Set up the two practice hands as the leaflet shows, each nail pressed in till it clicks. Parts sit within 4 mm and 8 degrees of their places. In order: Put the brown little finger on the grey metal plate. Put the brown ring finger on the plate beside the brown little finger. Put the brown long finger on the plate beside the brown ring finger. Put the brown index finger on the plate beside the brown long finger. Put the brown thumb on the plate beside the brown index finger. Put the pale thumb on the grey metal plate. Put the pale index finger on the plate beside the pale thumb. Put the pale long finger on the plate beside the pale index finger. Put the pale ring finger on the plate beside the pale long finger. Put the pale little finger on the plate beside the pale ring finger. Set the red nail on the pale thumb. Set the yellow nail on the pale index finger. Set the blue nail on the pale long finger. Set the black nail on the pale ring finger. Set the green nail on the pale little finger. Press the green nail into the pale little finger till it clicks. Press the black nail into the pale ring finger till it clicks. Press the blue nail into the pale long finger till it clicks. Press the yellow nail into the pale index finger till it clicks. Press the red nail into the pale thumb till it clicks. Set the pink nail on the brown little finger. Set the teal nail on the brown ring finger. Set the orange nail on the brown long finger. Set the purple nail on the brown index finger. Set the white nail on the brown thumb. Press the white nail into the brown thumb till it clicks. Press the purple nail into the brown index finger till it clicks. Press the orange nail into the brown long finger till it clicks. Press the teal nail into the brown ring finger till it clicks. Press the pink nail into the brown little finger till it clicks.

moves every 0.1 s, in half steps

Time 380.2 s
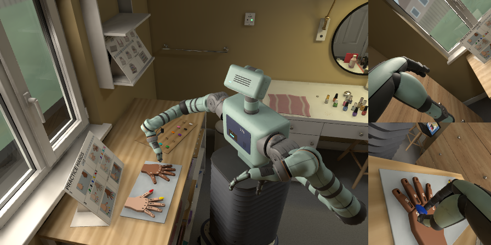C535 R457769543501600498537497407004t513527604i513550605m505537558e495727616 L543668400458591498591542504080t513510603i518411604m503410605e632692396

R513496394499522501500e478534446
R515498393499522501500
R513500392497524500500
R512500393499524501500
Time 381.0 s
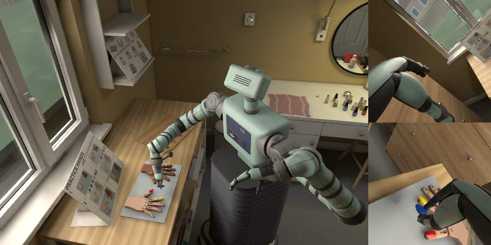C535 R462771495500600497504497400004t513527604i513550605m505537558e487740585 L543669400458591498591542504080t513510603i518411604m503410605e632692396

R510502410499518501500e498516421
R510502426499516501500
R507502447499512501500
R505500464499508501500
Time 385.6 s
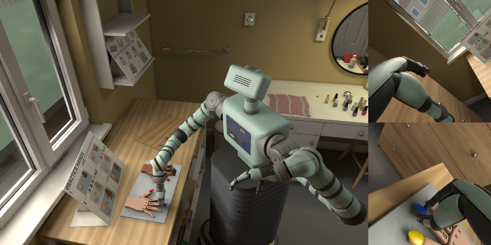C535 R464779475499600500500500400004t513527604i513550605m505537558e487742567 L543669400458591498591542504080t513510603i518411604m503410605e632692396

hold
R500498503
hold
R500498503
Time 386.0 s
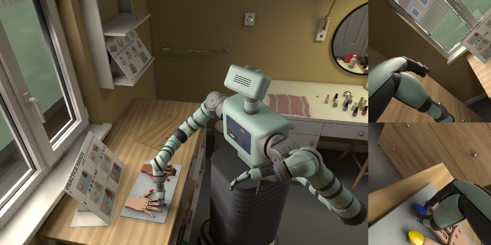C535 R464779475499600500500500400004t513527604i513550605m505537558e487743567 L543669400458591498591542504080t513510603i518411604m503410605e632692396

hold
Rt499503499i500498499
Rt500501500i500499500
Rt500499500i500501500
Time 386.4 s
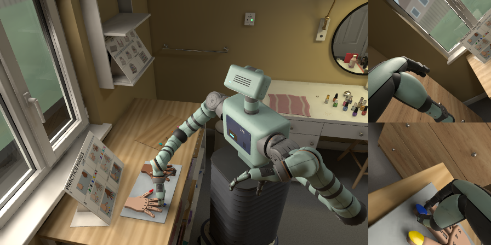C535 R464779475499600500500500400004t513527604i513551605m505537558e487743567 L543669400458591498591542504080t513510603i518411604m503410605e632692396

Rt500498500i500501500
Rt500498500i500502500
Rt500497500i500503500
Rt500498500i499503500m500500501
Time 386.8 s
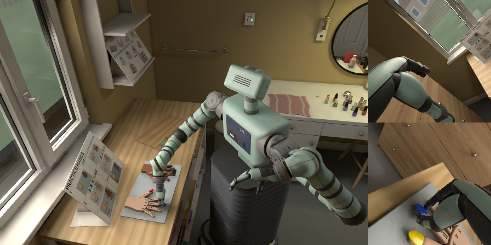C535 R464779475499600500500500400008t513524604i513553605m505537558e487743567 L543669400458591498591542504080t513510603i518411604m503410605e632692396

Rt500499500i500503500m500500502
Ri500502500m500499503
hold
Rm500500502
hold
Rm500501501
hold
Rm500500501
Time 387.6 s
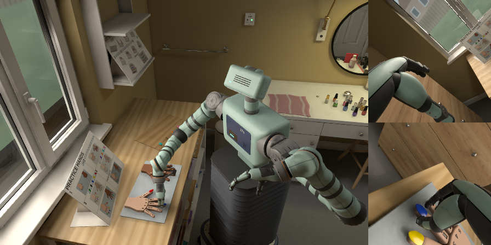C535 R464779475499600500500500400010t513523604i513556605m505537562e487743567 L543669400458591498591542504080t513510603i518411604m503410605e632692396

R501496501
R501488501
R500476503
R500466503
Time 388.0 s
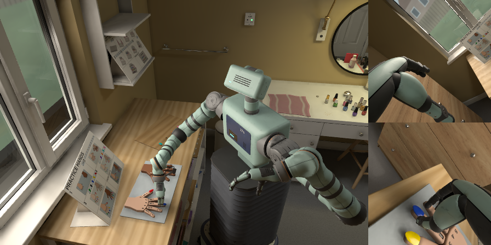C535 R464776475499600500500500400010t513523604i513556605m505536562e486742567 L543669400458591498591542504080t513510603i518411604m503410605e632692396

R501460501
R501464501
R500472503
R500482503
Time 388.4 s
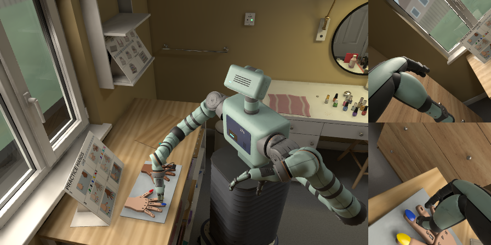C535 R464769475498600500500500400010t513523604i513556605m505536562e484739567 L543669400458591498591542504080t513510603i518411604m503410605e632692396

hold
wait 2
Rt500499501i500502501
Rt499492502i500510502m499501508
Rt499480502i501520501m498512529
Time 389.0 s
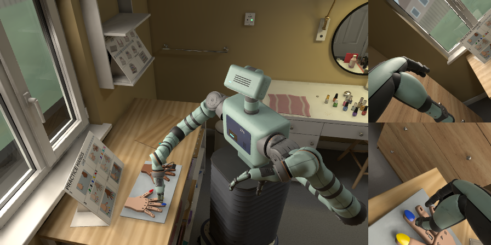C535 R464769475499600500500500400018t512518606i513562607m505536568e484739567 L543669400458591498591542504080t513510603i518411604m503410605e632692396

Rt500472499i501526498m498531539
Rt501475497i504523497m498549532
Rm500537515
Ri503506499m500525502
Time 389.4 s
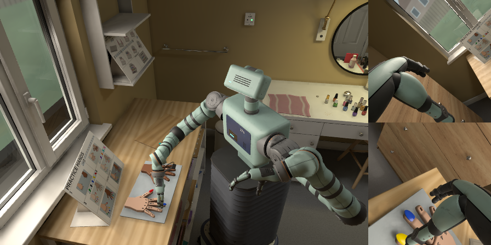C535 R464769475499600500500500400081t513491604i517589604m503582606e484739567 L543669400458591498591542504080t513510603i518411604m503410605e632692396

Rt500497499
Rm500506499
hold
hold
hold
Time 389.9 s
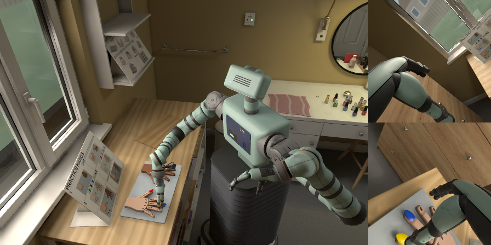C535 R464769475499600500500500400081t513490603i517588605m503590605e484739567 L543669400458591498591542504080t513510603i518411604m503410605e632692396

R502496515500502500500t500508501i500497501m500497500
R506494532500504500500t500513501i500491500m500491500
R510492549500504500500t500516501i500488500m500488500e513510543
R512492564500506500500t500514500i500490499m500488500
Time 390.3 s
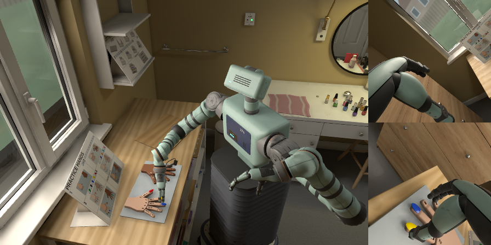C535 R466768483498600500497500400062t513504604i517577605m503579605e485740573 L543669400458591498591542504080t513510603i518411604m503410605e632692396

R516492581499508499500t500513500i500490500m500488500
R517492595499510499500t500512500i500487500m500488500
R519492602500510500500t500507500i501488500m500488500
R521492604500510500500t500504500i501495500m500495500
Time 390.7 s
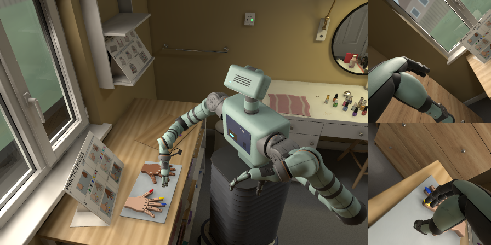C535 R470766504498600499490499401035t513516604i518563605m503565605e490740593 L543669400458591498591542504080t513510603i518411604m503410605e632692396

R521492604500510497500t500502500i500496500m500495500e544484595
R521494604501510499500t500501500i500499500m500499500
R521494604501510499500t500503500i500497500m500499500
R521496604501510499500t500499500i500499500
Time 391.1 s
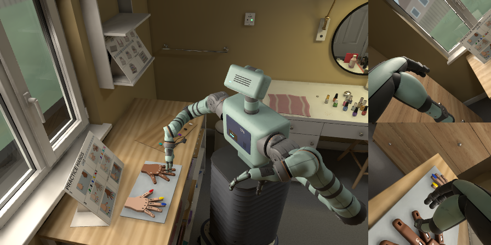C535 R474765527498600499482499402031t513518604i518561605m503563605e502734615 L543668400458591498591542504080t513510603i518411604m503410605e632692396

R519496605500512500500t500503500i500497500m500498500e573458586
R519496605500512500500t499500500i500501500e584456580
R521498604500510500500t500503500i500498500m500499500e588452570
R521500604500510500500t500499500i500501500m500499500e593450561
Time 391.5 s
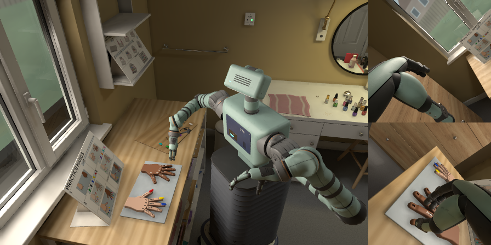C535 R479765550498600498474497404029t513519604i518559605m503561605e520724633 L543668400458591498591542504080t513510603i518411604m503410605e632692396

R521500604501510499500t500499500e597452551
R519500605501510499500e596456537
R519500605500512500500e599460526
R521502606500512500500e600466517
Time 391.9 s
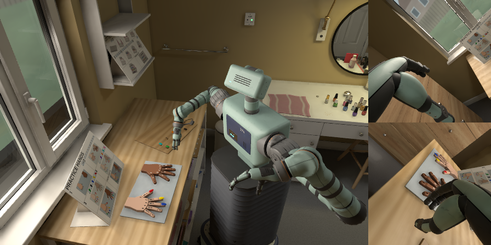C535 R483765573498600497466497406030t513518604i518560605m503561605e542715642 L543668400458591498591542504080t513510603i518411604m503410605e632692396

R521502606500512500500e590472504
R519502605500512500500e584476499
R519504605501510499500e571480496
R519506605503510500500
